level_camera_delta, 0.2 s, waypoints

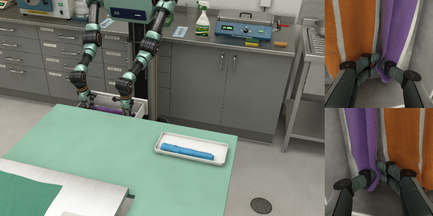R -411 1119 1702, 18 97 18, -29 22 -93, 0, tips 0 -10 145, 12 2 147, -12 3 146. L -182 1119 1628, 5 98 21, 29 -22 93, 0, tips 0 7 145, 12 -4 146, -12 -4 146. Base. Camera 1884, 1 55 84, 100 -1 0

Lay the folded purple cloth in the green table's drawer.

R499502498499500502500t500525486i500479488m500481490 L499502498499499500500t500474484i500520489m500519489 B500500500
